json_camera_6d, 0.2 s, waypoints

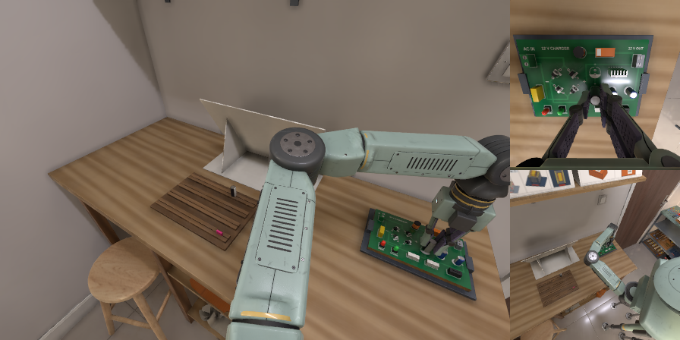R 435 175 546, 0 78 62, 86 31 -40, 16. Base. Camera 539, 0 -78 -62
{"arm": {"position": [0.435, 0.175, 0.546], "rotation": [0.504, -0.537, 0.676, 0.864, 0.310, -0.398], "gripper": 0.016}, "base": [0.000, 0.000, 0.000]}

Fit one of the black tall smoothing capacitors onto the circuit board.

{"arm": {"position": [0.435, 0.176, 0.547], "rotation": [0.504, -0.537, 0.676, 0.864, 0.310, -0.398], "gripper": 0.000}, "base": [0.000, 0.000, 0.000]}
